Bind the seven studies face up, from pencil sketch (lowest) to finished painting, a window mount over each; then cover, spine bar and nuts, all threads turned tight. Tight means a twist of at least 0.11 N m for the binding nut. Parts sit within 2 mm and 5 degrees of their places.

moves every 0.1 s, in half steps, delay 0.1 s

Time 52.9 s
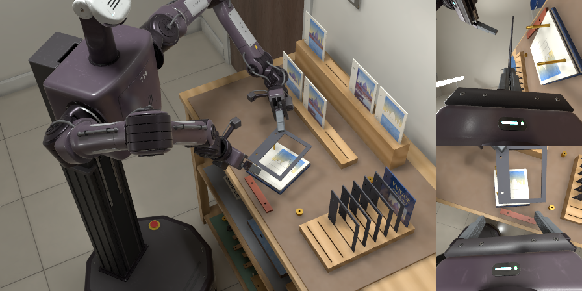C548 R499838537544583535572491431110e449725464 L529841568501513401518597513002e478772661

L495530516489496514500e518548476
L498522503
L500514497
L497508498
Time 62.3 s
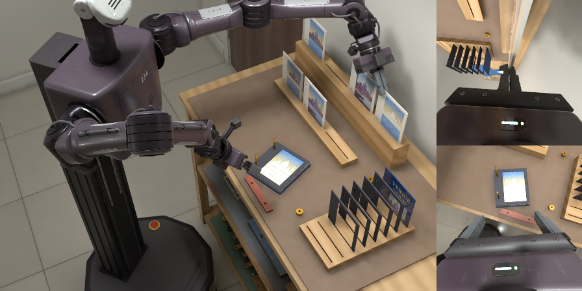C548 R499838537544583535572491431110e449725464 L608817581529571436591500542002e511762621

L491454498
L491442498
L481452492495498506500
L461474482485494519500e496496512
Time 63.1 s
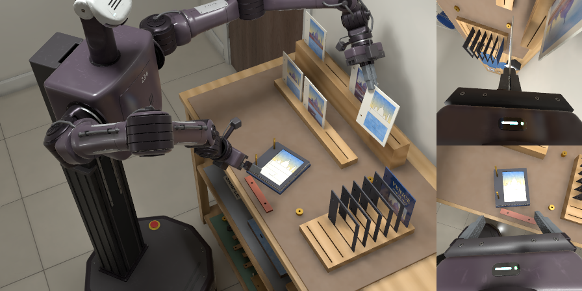C548 R499838537544583535572491431110e449725464 L595807576520565427585526546002e507762631

L403520468475490529500
L402522472475490529500
L402526477475490529500
L401528481475490529500
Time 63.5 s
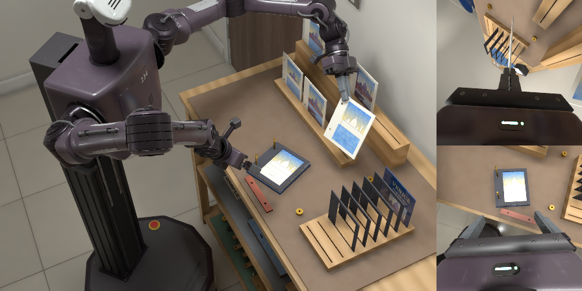C548 R499838537544583535572491431110e449725464 L575812570512555418573551545002e494772648

L401530487475490529500
L403532491475492529500
L407536496477492530500
L413540501477492530500
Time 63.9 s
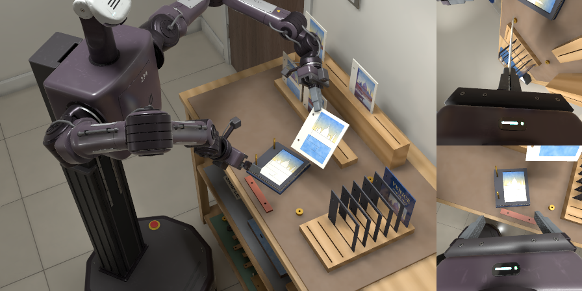C548 R499838537544583535572491431110e449725464 L554820567508542409556574539002e479768661

L421540507475492529500
L430542512475494529500
L438546515477496530500
L447548520477496530500
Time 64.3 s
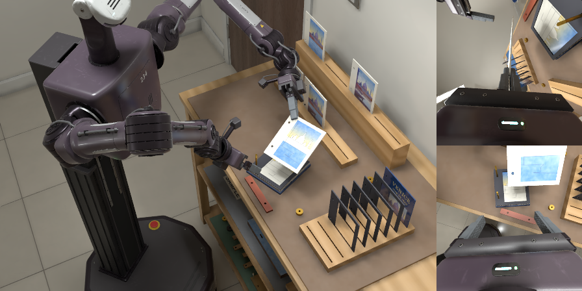C548 R499838537544583535572491431110e449725464 L538830569505527404534590527002e474762664

L456552521477496530500
L464556520477498530500
L475554516479498527500
L484550511483498522500
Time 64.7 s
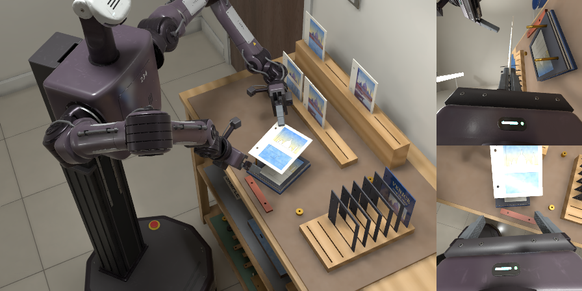C548 R499838537544583535572491431110e449725464 L529842574503510401512599511002e475770663

L491542505489498514500
L496530502495498506500
L498516499
L498506499
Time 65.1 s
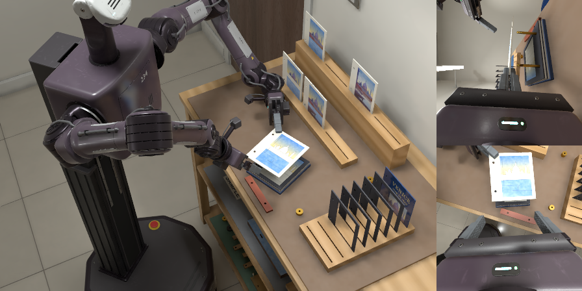C548 R499838537544583535572491431110e449725464 L528850575503504400502600504002e476782660

L498502499
hold
hold
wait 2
L498498499
